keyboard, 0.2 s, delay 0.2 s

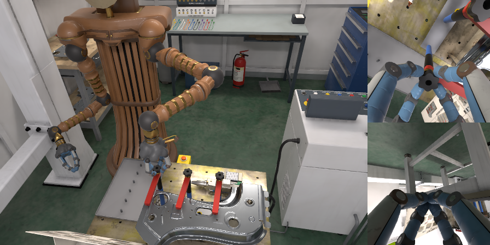R -767 1239 1143, 51 58 -64, 74 -67 -2, 6, tips 0 -14 178, 11 -2 179, 1 11 179, -10 -1 179. L -176 925 838, 0 100 0, 92 0 -40, 33, tips 0 26 178, 27 0 178, 0 -27 179, -26 0 178. Base. Camera 1233, -3 62 79, 100 5 0

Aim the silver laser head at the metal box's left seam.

R> x6 L> f1 e12 x15
